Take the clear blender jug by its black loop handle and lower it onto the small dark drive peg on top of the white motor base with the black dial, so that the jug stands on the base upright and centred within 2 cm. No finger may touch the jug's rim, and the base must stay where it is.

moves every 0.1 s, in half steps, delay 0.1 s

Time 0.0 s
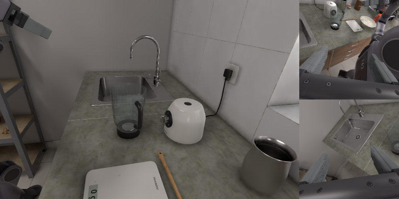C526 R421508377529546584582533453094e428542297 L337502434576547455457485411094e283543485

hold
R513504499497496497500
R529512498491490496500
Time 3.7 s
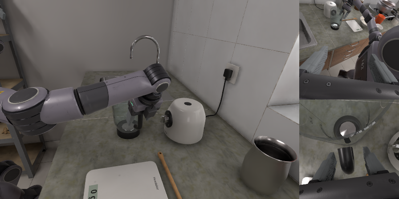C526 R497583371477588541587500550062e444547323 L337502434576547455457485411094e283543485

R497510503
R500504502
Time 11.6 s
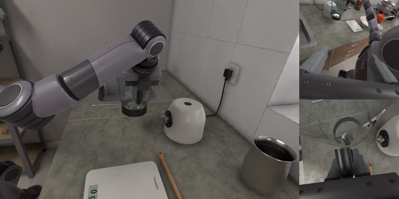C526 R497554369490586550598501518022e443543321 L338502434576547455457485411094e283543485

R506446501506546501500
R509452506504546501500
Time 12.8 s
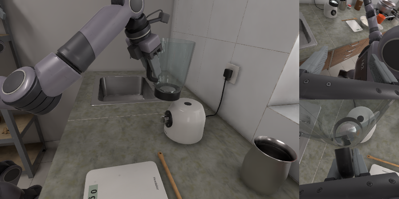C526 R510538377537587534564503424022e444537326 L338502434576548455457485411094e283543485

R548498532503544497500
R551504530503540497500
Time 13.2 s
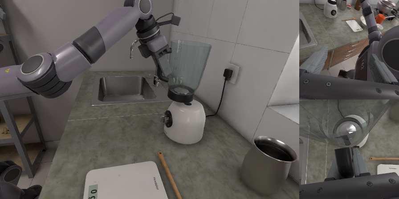C526 R521540384545587521537503407022e445532338 L338502434576548455457485411094e283543485

R527508514501518496500
R515506507501510496500
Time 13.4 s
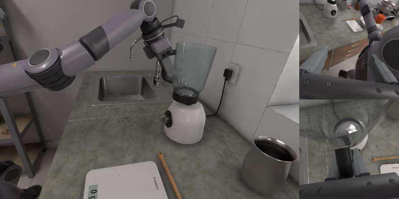C526 R524541386546587516528503404022e445530345 L338502435576548455457485411094e283543485

R507500504
R502494502501502494500
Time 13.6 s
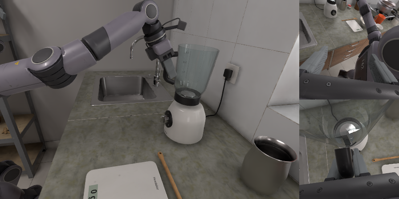C526 R526542386546587515526503403022e445530347 L338502434576548455457485411094e283543485

hold
R500494498500500492500
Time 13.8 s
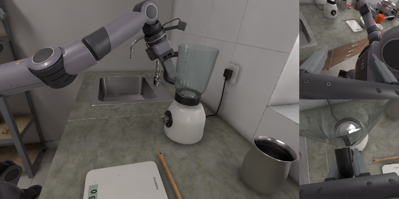C526 R526542387547587515525503403022e445530348 L338502435576548455457485411094e283543485

R500494500
hold
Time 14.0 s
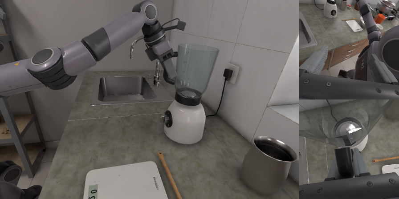C526 R526543387548586514525502403022e445530347 L338502434576548455457485411094e283543485

hold
R500492500501500494500
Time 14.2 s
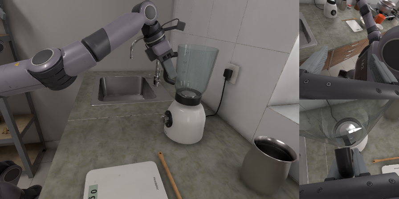C526 R526543387548586514525501403022e445530346 L338502435576548455457485411094e283543485

hold
R500496498499500494500
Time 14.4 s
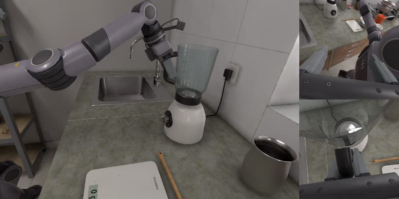C526 R526542387549586514525501403022e445530346 L338502434576548455457485411094e283543485

R502502498
R503508497
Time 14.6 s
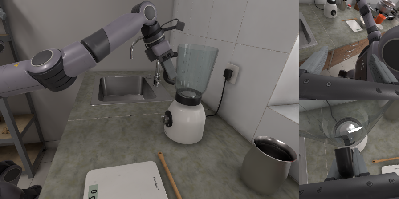C526 R526543387549586513525501403022e445531346 L338502434576548455457485411094e283543485

R503512497499500496500
R500512498
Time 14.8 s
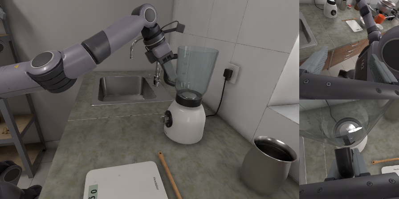C526 R526545386549586513525500403022e445532345 L338502434576548455457485411094e283543485

R498510500
R498506500
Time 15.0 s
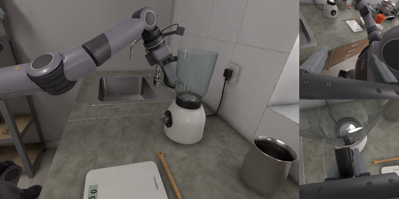C526 R526547386549586512525499403022e446533344 L338502434576548455457485411094e283543485

R500504500
R500504500
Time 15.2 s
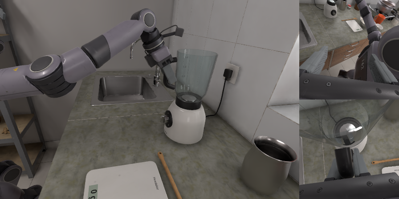C526 R526547386550585513525500403022e446534343 L337502434576547455457485411094e283543485

hold
hold
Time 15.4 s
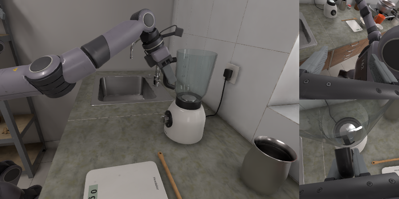C526 R526547386551585513525500403022e446534342 L337502434576547455456485411094e283543485

hold
R500496500501500496500
hold
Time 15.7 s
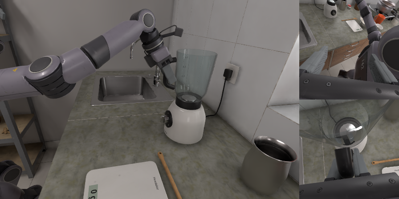C526 R526547386551585513525500403022e446534342 L337502434576547455456485411094e283543485

hold
hold
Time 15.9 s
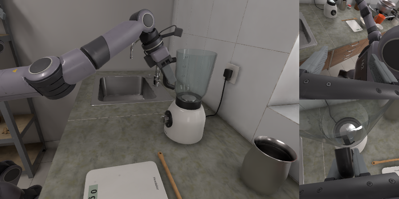C526 R526547386551585513525500403022e446534342 L337502434576547455457485411094e283543485

R498496500501500496500
hold
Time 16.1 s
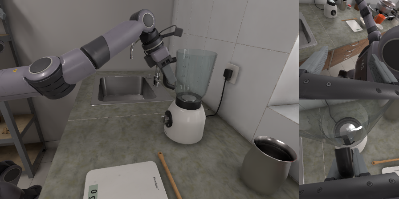C526 R526547386551585513525500403022e446534342 L337502434576547455457485411094e283543485

hold
hold
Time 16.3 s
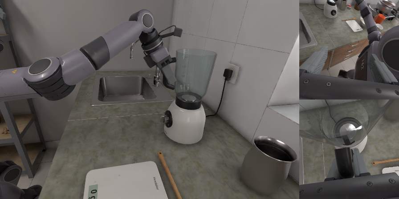C526 R526547386552585513525500403022e446535341 L338502434576547455457485411094e283543485

R500498500500500502538
hold
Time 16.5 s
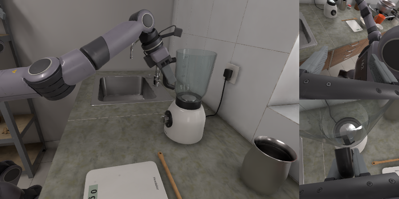C526 R526547386552585513525500403022e446535341 L337502434576547455457485411094e283543485

hold
hold
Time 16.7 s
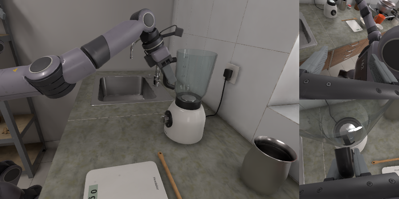C526 R526547386551585513526500403039e446534342 L337502434576547455457485411094e283543485

hold
hold
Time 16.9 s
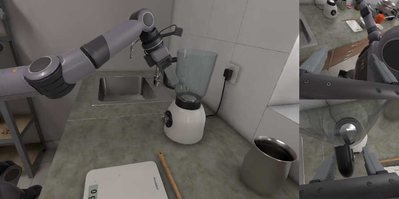C526 R526547386551585513526500403060e446534342 L337502434576547455457485411094e283543485

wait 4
R502502500500500502500
R502502500499500504500
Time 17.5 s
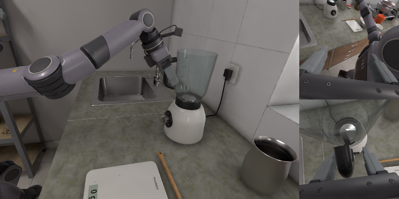C526 R526547386551585513525500403060e446534342 L337502434576547455457485411094e283543485

hold
hold
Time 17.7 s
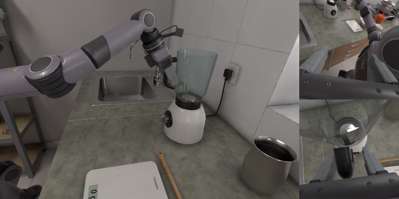C526 R526547386550586513525500403060e446534343 L337502434576547455457485411094e283543485

R498498500500500500534
R492494498
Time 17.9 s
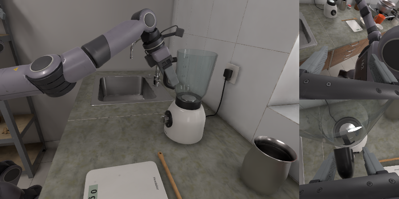C526 R526547386549586513525500403060e446534343 L337502434576547455457485411094e283543485

R483486494
R463470490
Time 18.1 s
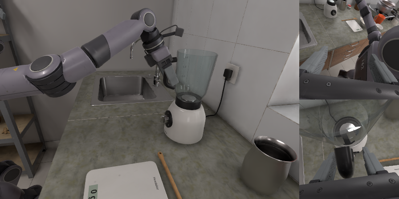C526 R525547386549586513526500403060e446534343 L337502434576547455457485411094e283543485

R446454486
R438446484
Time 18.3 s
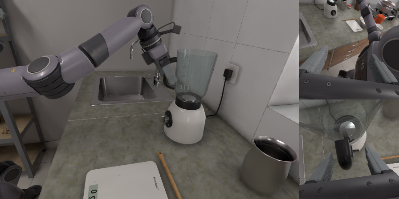C526 R522544385549586513525500403087e446534340 L337502434576547455457485411094e283543485

R436446483
R438448484
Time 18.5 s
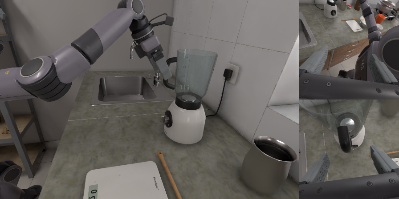C526 R516538383550586513525500403094e445534336 L337502434576547455456485411094e283543485

R442450487
R457462490
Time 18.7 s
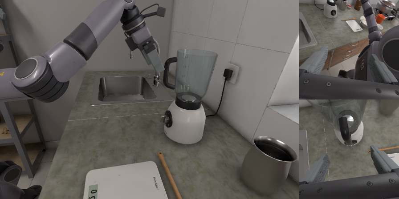C526 R509533382550586513525500403094e445533334 L337502434576547455456485411094e283543485

R473476494
R486490497
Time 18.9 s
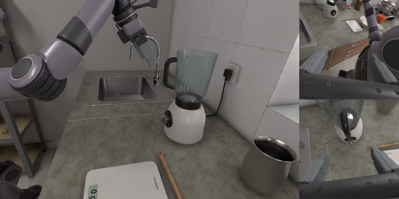C526 R504528380550586513525500403094e444532333 L337502434576547455456485411094e283543485

hold
R500500500498500500500
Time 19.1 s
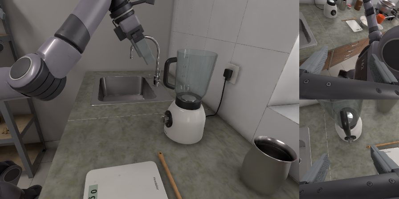C526 R502527380550586513525500403094e444532333 L337502434576547455456485411094e283543485

hold
hold
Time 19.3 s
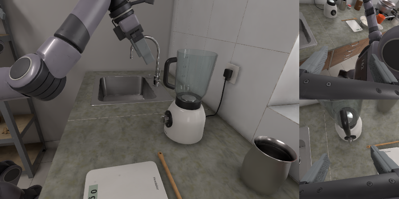C526 R502527380550586513525500403094e444532333 L337502434576547455456485411094e283543485

hold
hold
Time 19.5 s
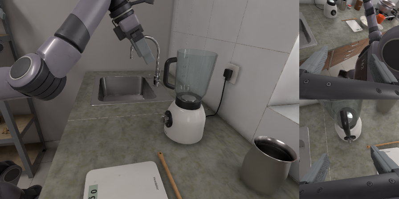C526 R502527380550586512525499403094e444532333 L337502434576547455457485411094e283543485

hold
hold
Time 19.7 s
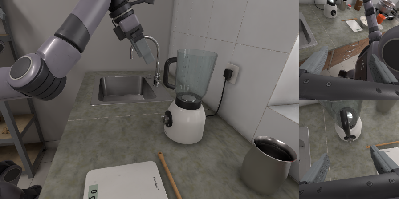C526 R502527380550586512525499403094e444532333 L337502434576547455457485411094e283543485

hold
hold
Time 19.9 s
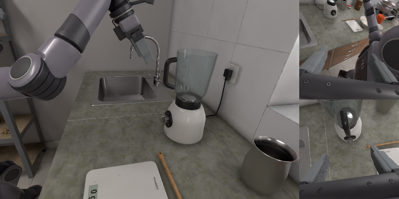C526 R502527380550586512525499403094e444532333 L337502434576547455457485411094e283543485

hold
hold
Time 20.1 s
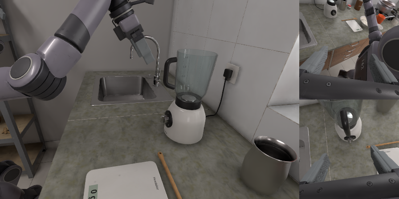C526 R502527380550586512525499403094e444532333 L337502434576547455457485411094e283543485

done
